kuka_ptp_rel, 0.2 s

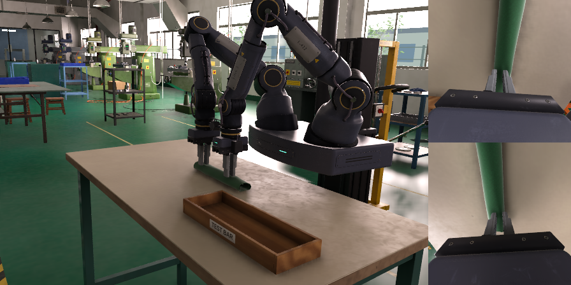R joints 22 47 26 126 -81 39 -23, 349 -178 43, 1 0 -100, 99 12 1, 13. L joints -34 58 1 115 -44 25 -6, 331 -19 43, 1 0 -100, -99 -12 0, 13. Torso joints 573. Base. Camera 924 1024 410, -44 -87 -22, -89 45 2

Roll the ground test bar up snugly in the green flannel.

R: PTP_REL {A1 -0.12, A2 -1.31, A3 -0.64, A4 3.23, A5 -2.32, A6 -1.06, A7 3.16}
L: PTP_REL {A1 -2.57, A2 -0.53, A3 -0.51, A4 2.28, A5 -0.05, A6 -1.41, A7 2.62}
